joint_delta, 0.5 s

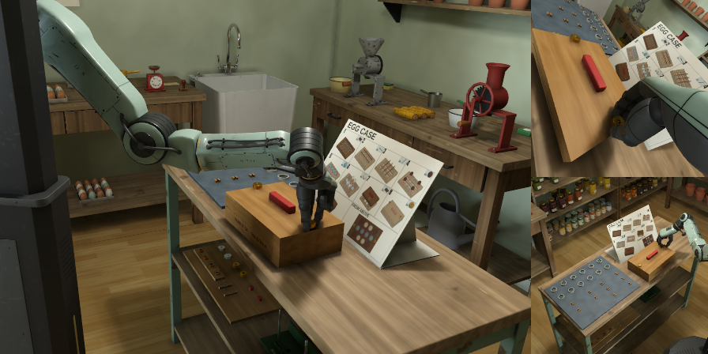R joints 95 35 63 35 -87 -73, 154 -629 105, 0 0 -100, 94 -35 0, 17, tips 19 38 148, 31 73 149, 8 76 150, -13 50 70. Torso joints 785. Base. Camera -1001 -585 674, 93 6 -37, 8 -100 4

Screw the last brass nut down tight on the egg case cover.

R459383697330636924485t504534485i497484494m499481491r500501498 B500500500
